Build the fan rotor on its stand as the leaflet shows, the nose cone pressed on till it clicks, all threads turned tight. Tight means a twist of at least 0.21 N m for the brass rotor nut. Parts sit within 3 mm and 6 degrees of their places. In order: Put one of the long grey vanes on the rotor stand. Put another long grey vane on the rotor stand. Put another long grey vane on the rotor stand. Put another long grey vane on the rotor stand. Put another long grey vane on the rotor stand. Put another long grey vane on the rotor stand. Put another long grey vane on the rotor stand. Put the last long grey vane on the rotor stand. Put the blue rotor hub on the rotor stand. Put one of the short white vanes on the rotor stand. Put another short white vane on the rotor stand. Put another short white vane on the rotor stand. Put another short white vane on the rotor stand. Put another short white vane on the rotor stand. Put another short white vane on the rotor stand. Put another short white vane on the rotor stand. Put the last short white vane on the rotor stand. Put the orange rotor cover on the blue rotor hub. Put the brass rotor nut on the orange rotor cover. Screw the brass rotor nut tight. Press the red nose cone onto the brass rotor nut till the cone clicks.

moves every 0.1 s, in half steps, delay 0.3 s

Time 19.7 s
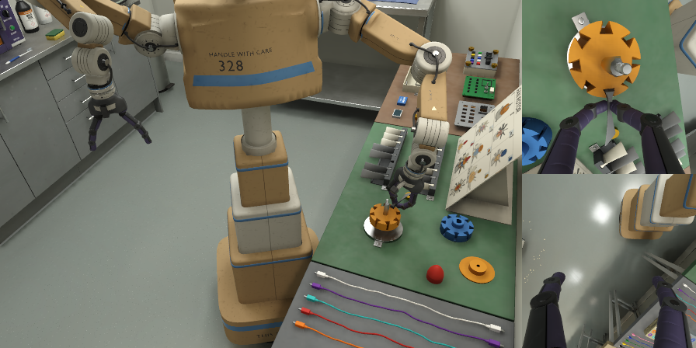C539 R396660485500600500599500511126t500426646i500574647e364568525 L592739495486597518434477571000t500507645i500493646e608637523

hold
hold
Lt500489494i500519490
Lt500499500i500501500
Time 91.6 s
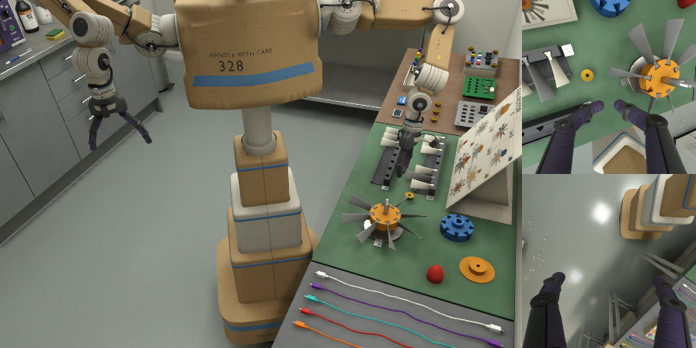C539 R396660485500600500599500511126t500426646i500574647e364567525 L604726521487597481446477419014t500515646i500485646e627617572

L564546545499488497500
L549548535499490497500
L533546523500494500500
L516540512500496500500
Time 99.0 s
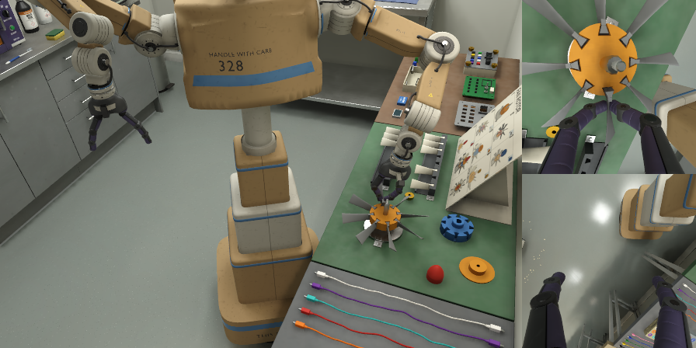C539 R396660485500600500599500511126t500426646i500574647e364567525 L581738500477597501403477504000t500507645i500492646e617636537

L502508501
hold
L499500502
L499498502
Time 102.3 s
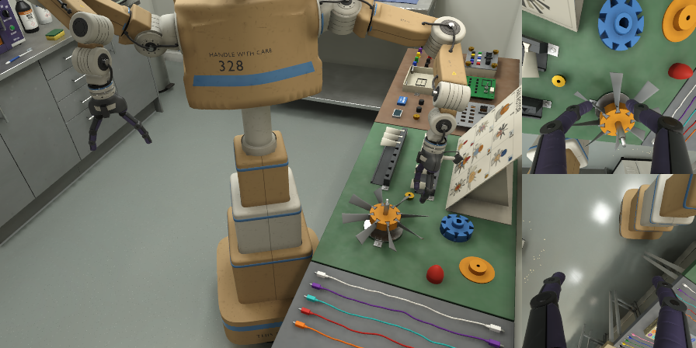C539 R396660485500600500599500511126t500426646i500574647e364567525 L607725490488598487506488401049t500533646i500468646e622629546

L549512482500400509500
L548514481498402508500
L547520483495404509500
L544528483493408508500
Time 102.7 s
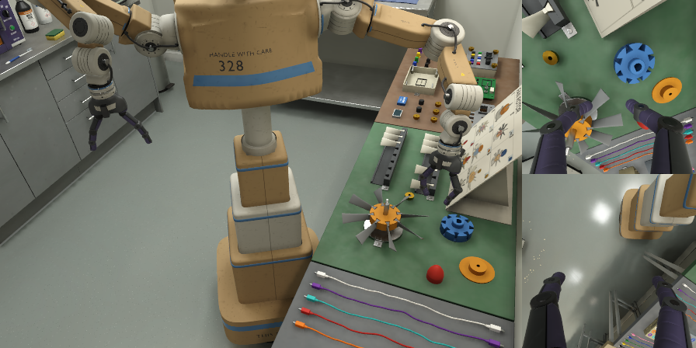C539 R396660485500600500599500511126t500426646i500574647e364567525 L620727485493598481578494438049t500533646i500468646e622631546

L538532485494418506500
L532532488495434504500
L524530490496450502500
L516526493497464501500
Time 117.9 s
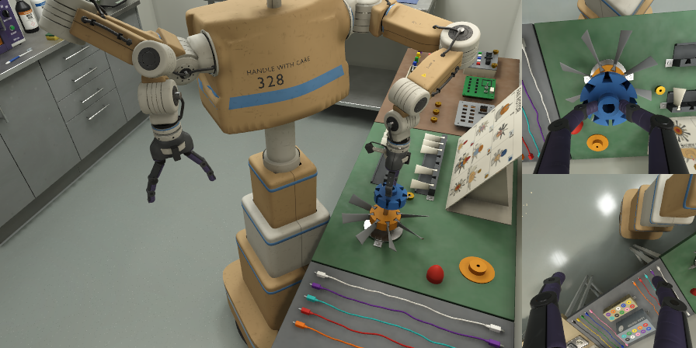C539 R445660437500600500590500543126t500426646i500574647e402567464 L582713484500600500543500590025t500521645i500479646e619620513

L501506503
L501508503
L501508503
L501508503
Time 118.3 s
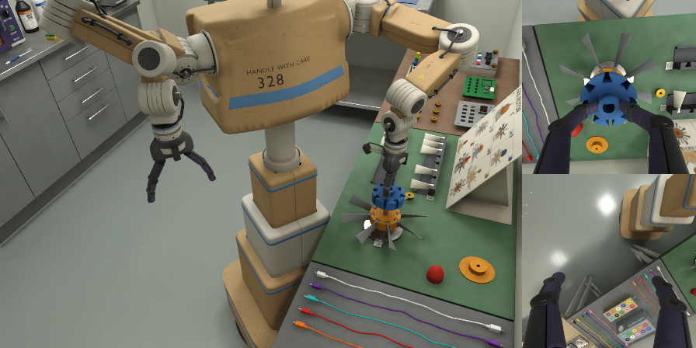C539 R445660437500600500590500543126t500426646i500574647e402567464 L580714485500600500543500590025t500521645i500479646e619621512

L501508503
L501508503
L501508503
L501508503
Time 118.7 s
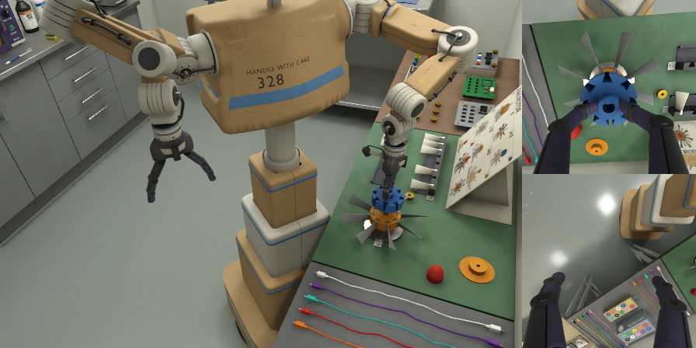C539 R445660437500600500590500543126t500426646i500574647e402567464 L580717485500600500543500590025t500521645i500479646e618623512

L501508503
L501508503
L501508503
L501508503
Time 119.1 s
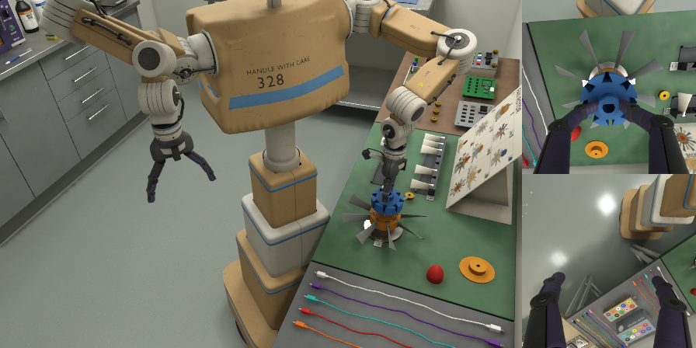C539 R445660437500600500590500543126t500426646i500574647e402567464 L580719485500600500543500590025t500521645i500479646e618624512

L501508503
L501508503
L501508503
L501508503
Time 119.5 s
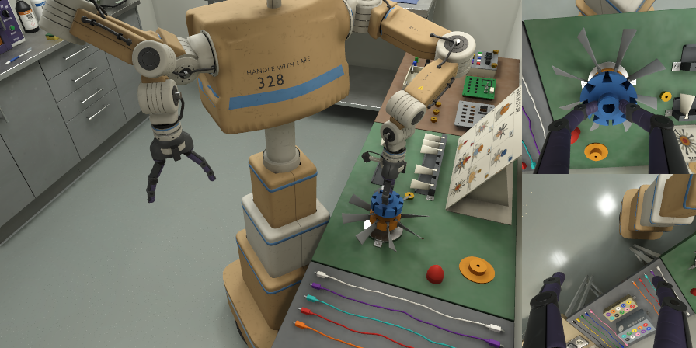C539 R445660437500600500590500543126t500426646i500574647e402567464 L580722485500600500543500590025t500521645i500479646e617626512

L501508503
L501508503
L501508503
L501508503
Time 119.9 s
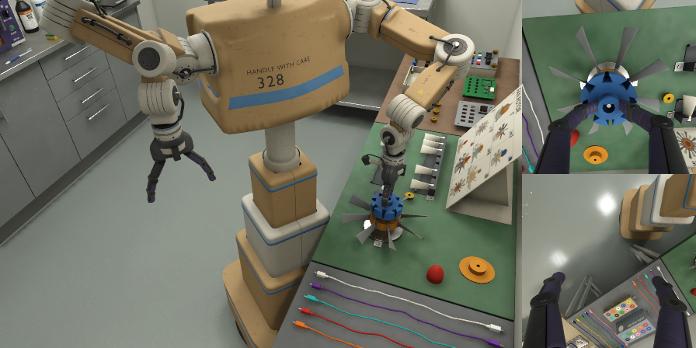C539 R445660437500600500590500543126t500426646i500574647e402567464 L580724485500600500543500590025t500521645i500479646e617628512

L501508503
L501508503
L501508503
L501504503
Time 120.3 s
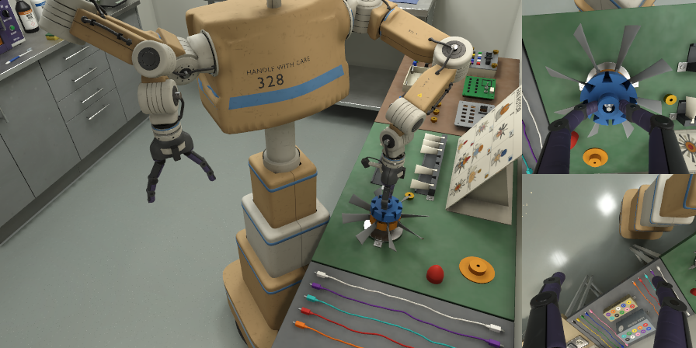C539 R445660437500600500590500543126t500426646i500574647e402567464 L580727485500600500543500590025t500521645i500479646e617629512

L501500503
hold
hold
L501500503t500486495i500522492
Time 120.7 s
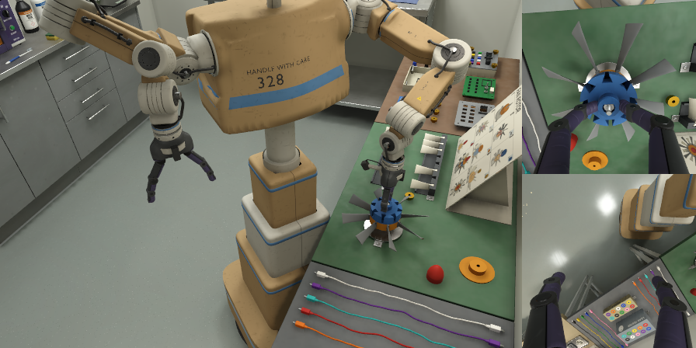C539 R445660437500600500590500543126t500426646i500574647e402567464 L580729485500600500543500590025t500521645i500479646e616631512

Lt500496499i500507498
Lt500501500i500499500
Lt500503500i500497500
Lt500505500i500495500
Lt500506500i500494500
Lt500507501i500493501
Lt500506501i500493501
L501498503i500494501
L501494503t500503500i500495501
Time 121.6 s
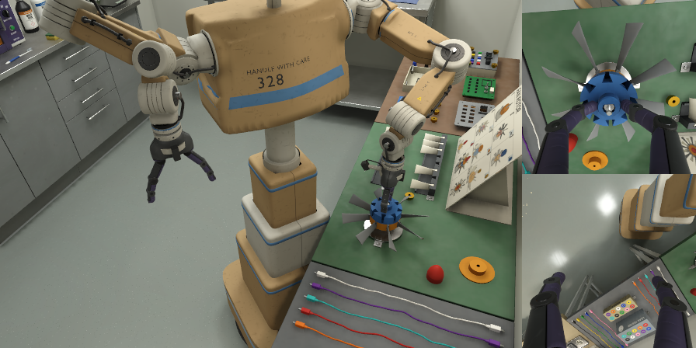C539 R445660437500600500590500543126t500426646i500574647e402567464 L580729485500600500543500590034t500526645i500475646e616631512

L501486503t500501500
L501474503t500498500i500500501
L503462506500504500500t500493500i500507500e509474500
L511454518502514501500t500488500i500512500e514462503
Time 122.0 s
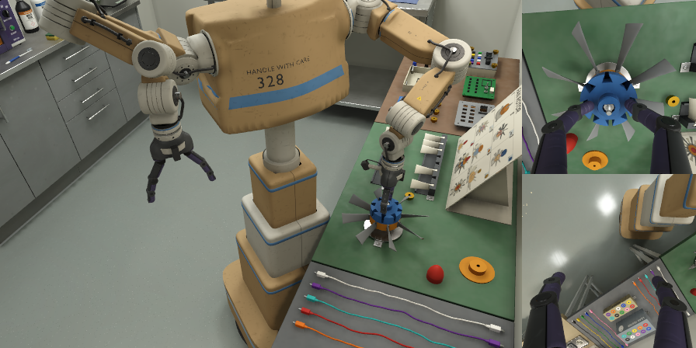C539 R445660437500600500590500543126t500426646i500574647e402567464 L580728485500600500543500590047t500532646i500468647e616630512

L520452530503524499500t500488500i500513500
L532454548503538499500t500495500i500506500
L544462564504552498500t500493498i500511497
L556474580505564496500t500496500i500505500
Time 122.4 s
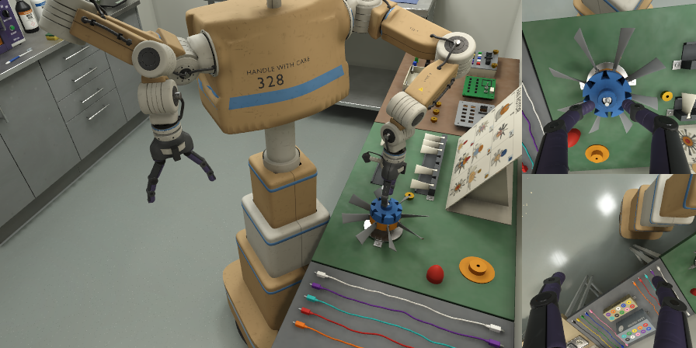C539 R445660437500600500590500543126t500426646i500574647e402567464 L581722486500600500547500588036t500526646i500473647e618625513

L562486593505574496500t500492498i500512496
L568494603503582495500t500501501i500499501
L572498608503584495500t500493498i500511496
L573498610501586494500t500502501i500496502
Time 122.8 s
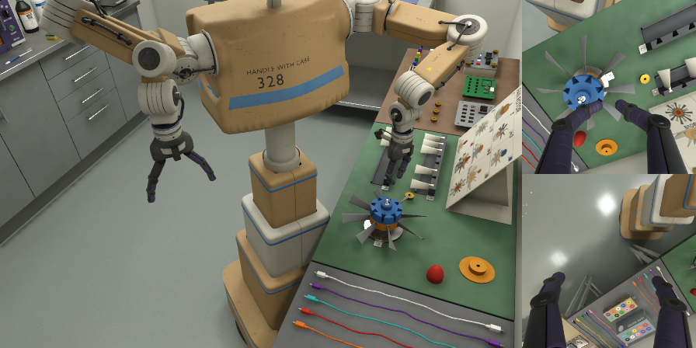C539 R445660437500600500590500543126t500426646i500574647e402567464 L592713502503600502581496559014t500516645i500485646e631617527

L571498609501586494500e540492644
L570498604499582493500i500494502e521494666
L566500599499580493500e500508691
L563500596499576493500
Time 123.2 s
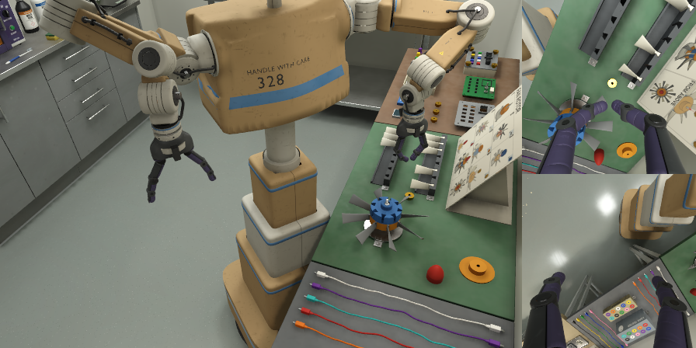C539 R445660437500600500590500543126t500426646i500574647e402567464 L605713522507600500599493509004t500511645i500491644e639617546

L564500594499574493500
L562504593497574494500
L559510591496572495500
L559518591496572495500
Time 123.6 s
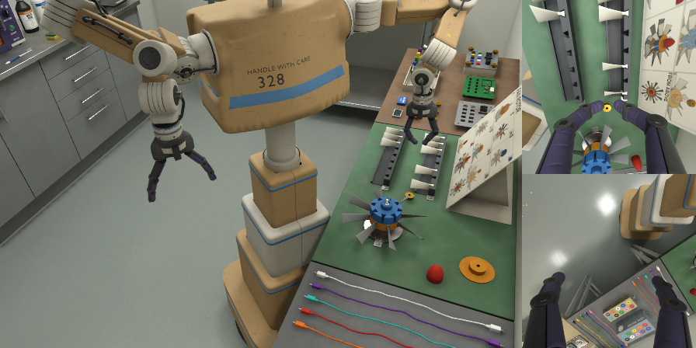C539 R445660437500600500590500543126t500426646i500574647e402567464 L620713543510599494587489452013t500515646i500485646e639617586

L564530594495576497500e437492567
Re500500500 L567540597493578496500e459498539
L565550596493578496500e492502507
L560556589495574497500e521508480
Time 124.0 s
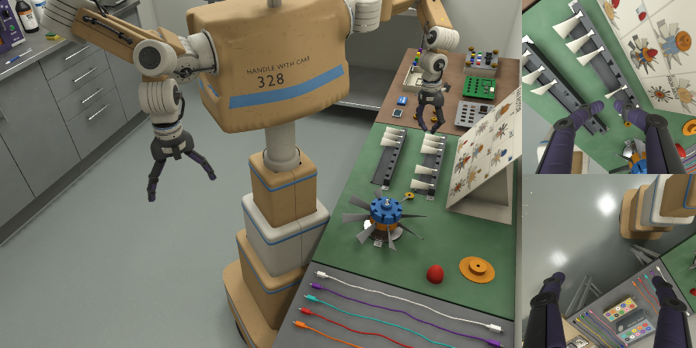C539 R445660437500600500590500543126t500426646i500574647e403567464 L633716562507599487551485415013t500515646i500485646e621616616

L555558582496568500500e541514456
L551552568497556498500e555506435
L541538549498540496500e567494414
L522530533499528497500e560504410
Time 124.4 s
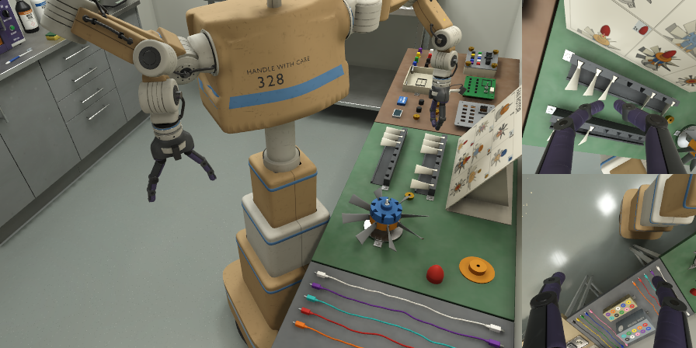C539 R445660437500600500590500543126t500426646i500574647e403568464 L646727582499598480497480402013t500515646i500485646e619616618

L507526520498518499500
L504524514498514499500
L501522507498508499500
L497516501498504499500
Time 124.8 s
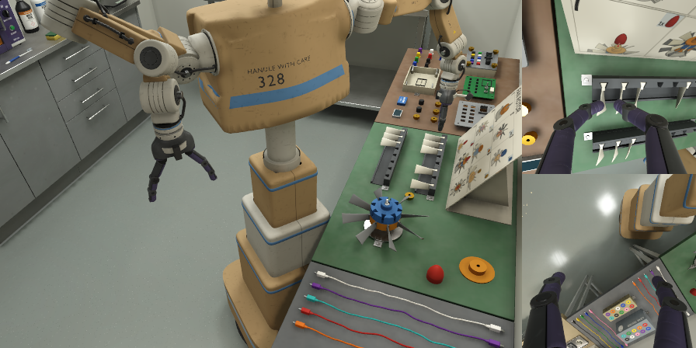C539 R446660437500600500590500543126t500426646i500574647e403567464 L655737594492598480466478408013t500515646i500485646e632617602

L497508498
hold
hold
hold
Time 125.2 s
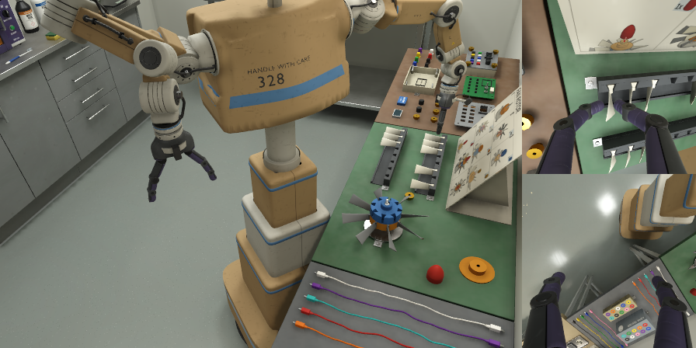C539 R446660437500600500590500543126t500426646i500574647e402567464 L655742595490597479459477412013t500515646i500485646e635625593

hold
hold
L496496500
hold
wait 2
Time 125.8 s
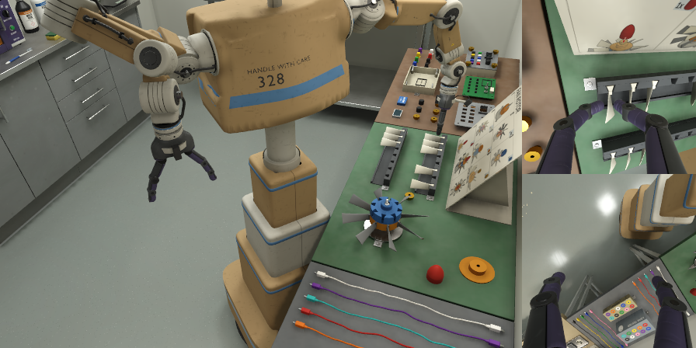C539 R446660437500600500590500543126t500426646i500574647e403567464 L655743595491597479459477411013t500515646i500485646e635625593

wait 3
L498500499
L497504498
L497512498e498514496
L497518498
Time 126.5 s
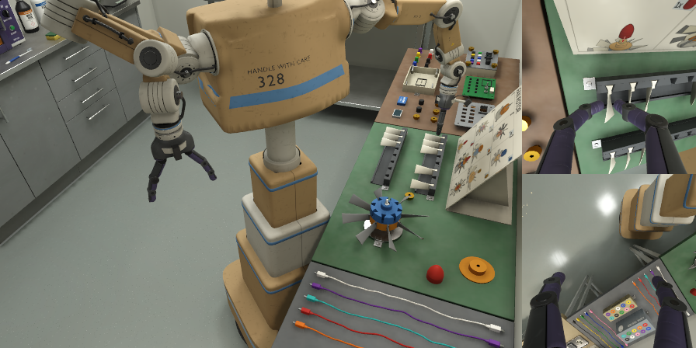C539 R446660437500600500590500543126t500426646i500574647e403567464 L655743595491597479459477411013t500515646i500485646e635625593

L495520497
L496518495
L495514497
L496508500
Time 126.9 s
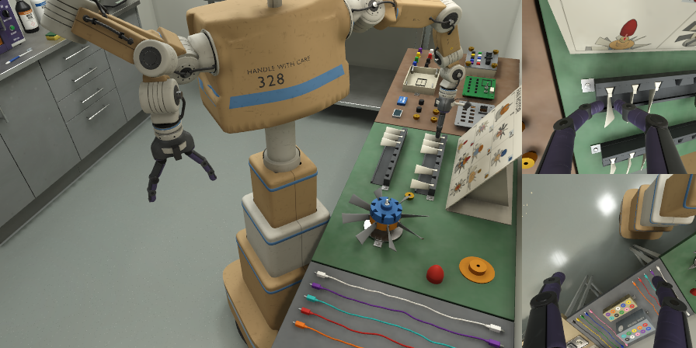C539 R446660437500600500590500543126t500426646i500574647e403567464 L655746594490597479459477411013t500515646i500485646e635628592

L497502501
hold
hold
hold
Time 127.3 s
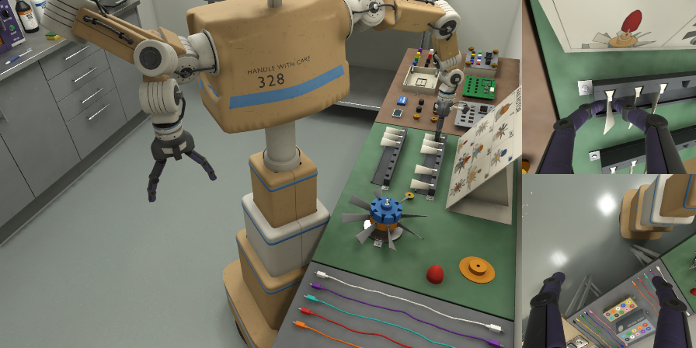C539 R446660437500600500590500543126t500426646i500574647e403567464 L654749594491597479459477411013t500515646i500485646e634633590

Lt500496500i500504500
hold
Lt500495500i500504500
Lt500496500i500505500
Lt500496500
Lt500495500i500505500
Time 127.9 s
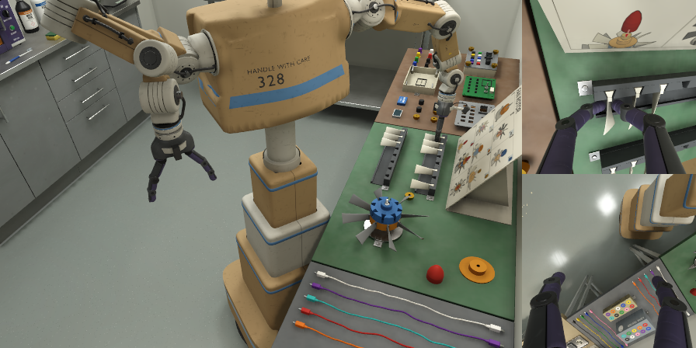C539 R446660437500600500590500543126t500426646i500574647e403567464 L654749594491597479459477411007t500512646i500488646e634633590

Lt500495498i500507497
Lt500487493i500521489
Lt500479487i500533479
Lt500477486i500534477
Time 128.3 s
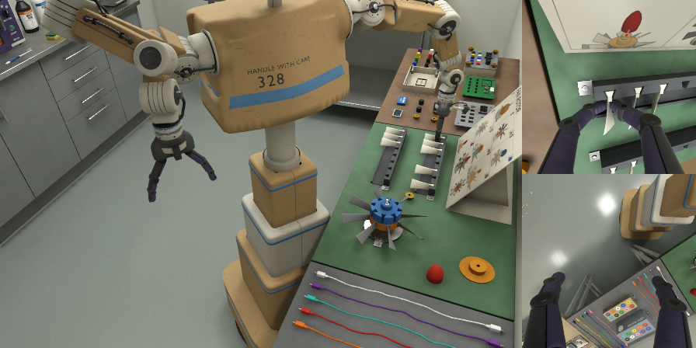C539 R446660437500600500590500543126t500426646i500574647e403567464 L654749594491597479459477411002t500508647i500490647e634633590

L499494502t500477486i500534477
L499490502
L499482502e501476514
L499474502
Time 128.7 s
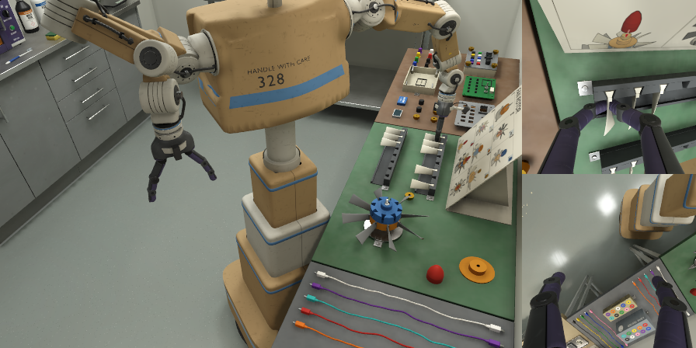C539 R446660437500600500590500543126t500426646i500574647e403567464 L654749594491597479459477411000t500507645i500492646e634633590

L497464501500498500500
L495454497500494500500
L488452489500486500500
Re501500498 L480452475500472500500e489440531
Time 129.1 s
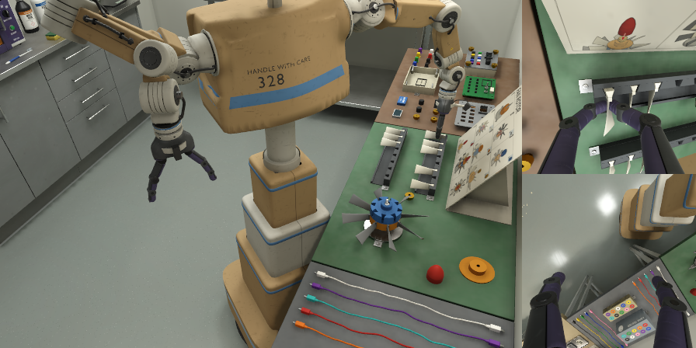C539 R446660437500600500590500543126t500426646i500574647e403567464 L655745594491597479460477411000t500507645i500492646e635628593

L473456459499456502500
L466464446499442502500
L457476430500426500500
L449482420500412500500
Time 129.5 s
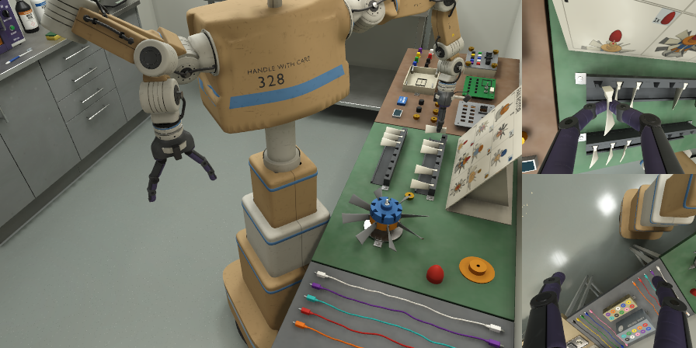C539 R446660437500600500590500543126t500426646i500574647e403567464 L652736590495597478475478406000t500507645i500492646e633616599

L444486413499406502500
L442486412499404502500
L444488413499404502500
L446488417499408502500
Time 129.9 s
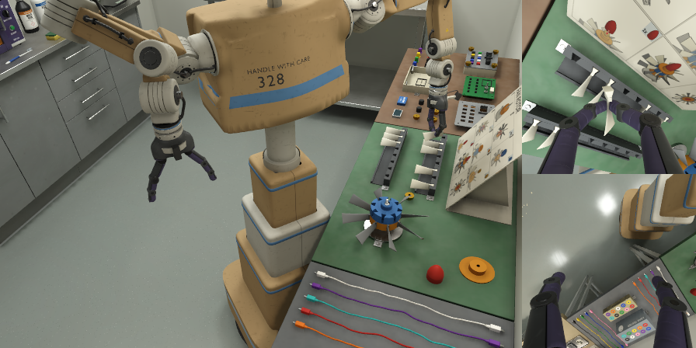C539 R446660437500600500590500543126t500426646i500574647e403567464 L642731571509597479539477411000t500507645i500492646e631609603

L450488421500412500500
L456490427500418500500
L459490431500424500500
L460492433502426501500e519564368
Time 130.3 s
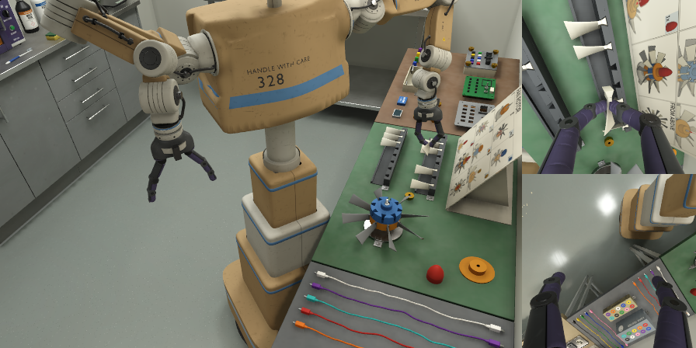C539 R446660437500600500590500543126t500426646i500574647e403567464 L631729555518598488584478450000t500507645i500492646e634614598

L461492434503424499500e510552349
L462488430503420499500e494536345
L454490423503412499500e482510336
L451490417503404499500e470480334
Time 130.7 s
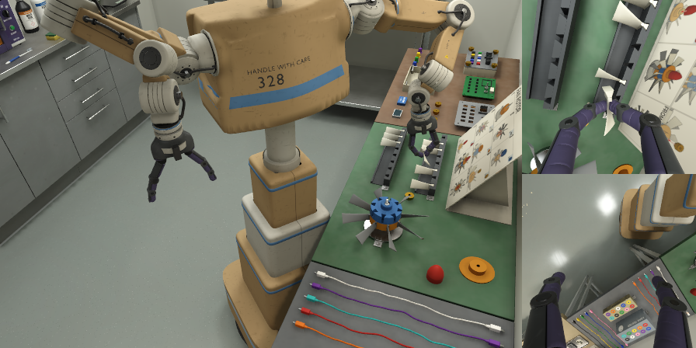C539 R446660437500600500590500543126t500426646i500574647e402567464 L623727539522598498598478502000t500507645i500492646e639628578

L448486413503400499500e460460351
L447484410502398501500e451452371
L448486413502400501500e450460401
L449488411500400500500e450480421
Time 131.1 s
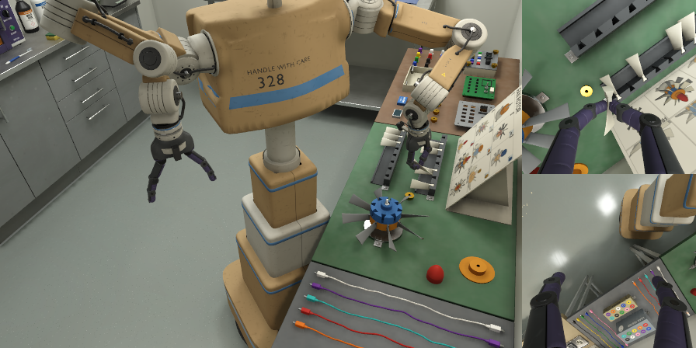C539 R445660437500600500590500543126t500426646i500574647e402567464 L611725519517598515569478569000t500507645i500492646e634628536

L454492419500410500500e460502450
L458498428499418502500e464514459
L467504445499434502500
L476508461498450499500
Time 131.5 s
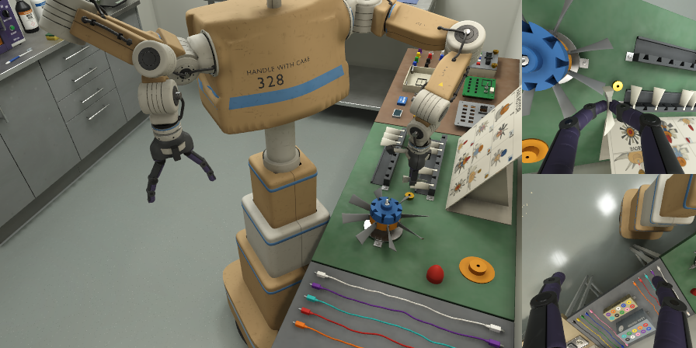C539 R445660437500600500590500543126t500426646i500574647e402567464 L602723503505597523514477596000t500507645i500492646e626623521

L484512475498468499500
L492512486497484501500
L498510496497492501500
L499506502
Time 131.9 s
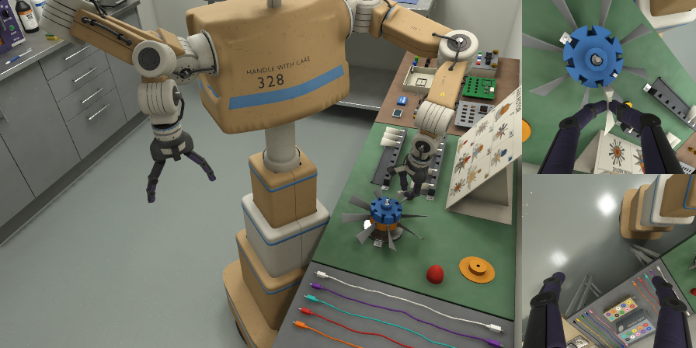C539 R445660437500600500590500543126t500426646i500574647e402567464 L595724491495597523471477593000t500507645i500492646e620626515

hold
L501500503
hold
hold
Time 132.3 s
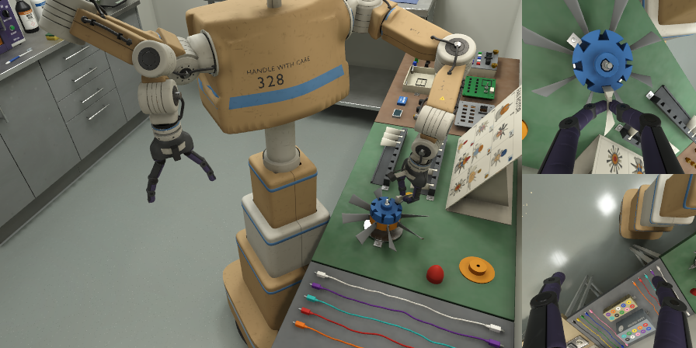C539 R445660437500600500590500543126t500426646i500574647e402567464 L594727489493597521466478591000t500507645i500492646e619628514

hold
hold
L502498505
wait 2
L502498504
hold
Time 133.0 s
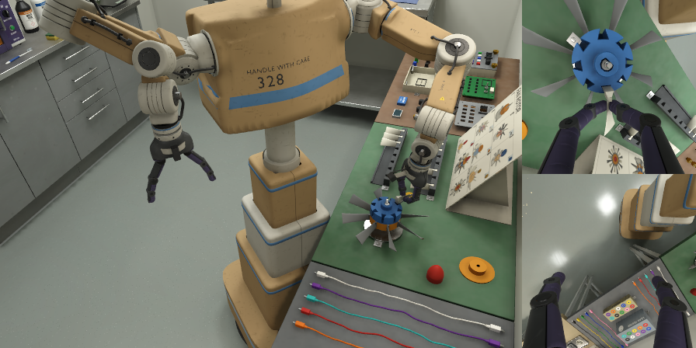C539 R445660437500600500590500543126t500426646i500574647e402567464 L594727490493597521466478591000t500507645i500492646e619628514

hold
L501498503501500498500
hold
L499496502500500500500
hold
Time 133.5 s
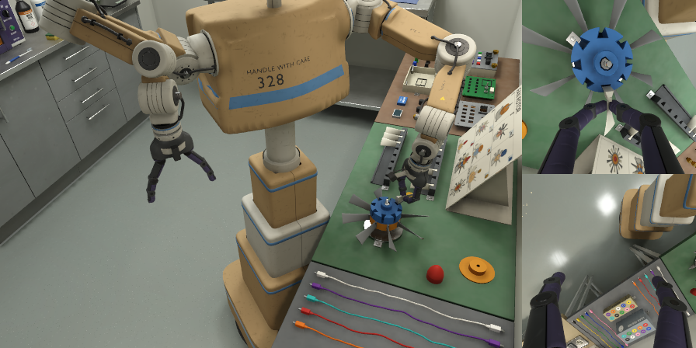C539 R445660437500600500590500543126t500426646i500574647e402567464 L595727490493597521466478591000t500507645i500492646e619628514

hold
hold
L500498504502500501500
L500498504502500504500
L501502503502500504500
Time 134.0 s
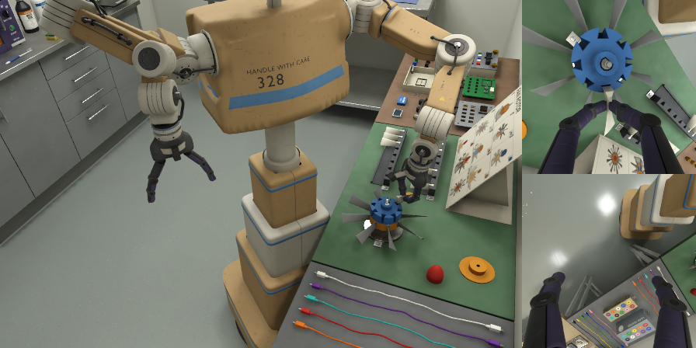C539 R445660437500600500590500543126t500426646i500574647e402567464 L594727490494597522466477591000t500507645i500492646e619628514

L501506503
L501508503
L499508502
L499508502500500500500
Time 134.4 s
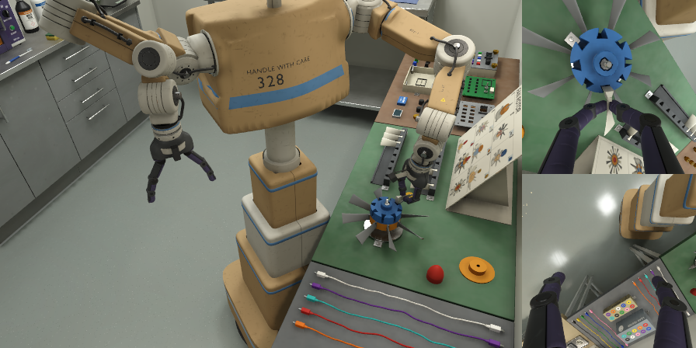C539 R445660437500600500590500543126t500426646i500574647e402567464 L594727490492597523466475591000t500507645i500492646e618629514

L499508502
L498510503
L498510503
L499510502
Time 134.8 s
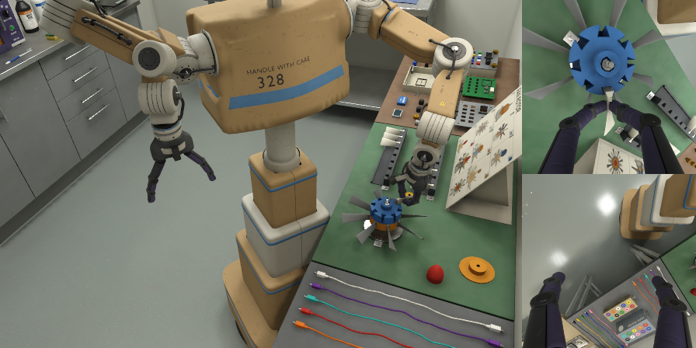C539 R445660437500600500590500543126t500426646i500574647e402567464 L594730490492597524466475591000t500507645i500492646e617630513

L499508502
L499508502
L499508502
L498504503
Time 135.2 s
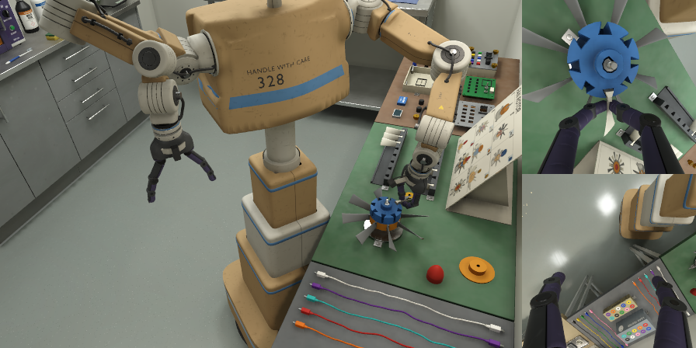C539 R445660437500600500590500543126t500426646i500574647e402567464 L594732490492597524466475591000t500507645i500492646e616632513

L498500503
hold
hold
Lt500489494i500519490
